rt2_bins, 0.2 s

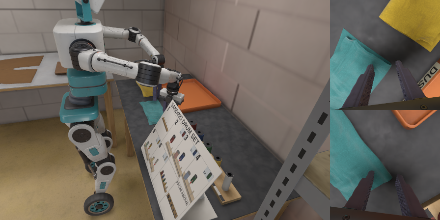R 458 -228 31, -4 4 -100, 72 -69 -6, 46. L 448 9 30, -4 -3 -100, 69 72 -5, 46. Base. Camera 124 -1129 714, 27 79 -55, 96 -29 5

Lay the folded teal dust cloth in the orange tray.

0 127 128 118 128 128 127 164 127 127 118 128 128 128 164 128 128 128
